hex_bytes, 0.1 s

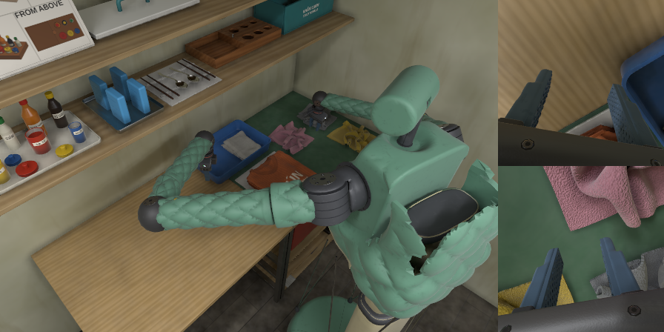R 385 1344 1674, -2 100 10, -68 -8 73, 39. L -190 1258 1213, 1 100 1, 6 -1 100, 58. Base. Camera 1440, 0 71 71, 100 0 0

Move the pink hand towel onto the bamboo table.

8207F78208228197E9A4B800800800800800800793800800800
